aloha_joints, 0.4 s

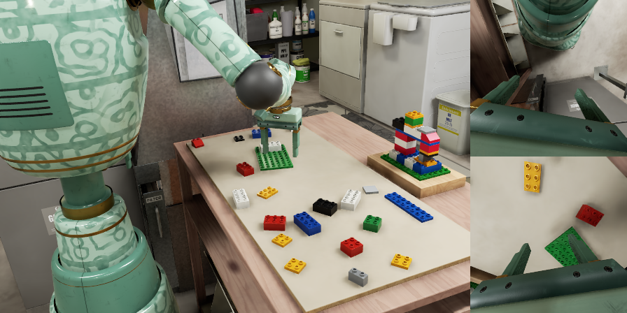R joints -35 38 24 112 75 -99 47, 199 -481 833, 1 0 -100, 35 94 1, 75. L joints -1 3 -45 103 40 -121 86, 245 32 789, 0 0 -100, 0 100 0, 110. Torso joints 420. Base. Camera -903 -473 1321, 91 10 -41, 7 -99 -8
[-0.015, 0.047, -0.780, 1.795, 0.701, -2.110, 1.501, 1.00, -0.608, 0.660, 0.415, 1.953, 1.306, -1.736, 0.820, 0.68, 0.420, 0.000, 0.000, 0.000]

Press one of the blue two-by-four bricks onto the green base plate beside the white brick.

[-0.015, 0.047, -0.781, 1.793, 0.699, -2.107, 1.501, 1.00, -0.865, 0.463, 0.630, 1.991, 1.263, -1.595, 0.765, 0.68, 0.420, 0.000, 0.000, 0.000]
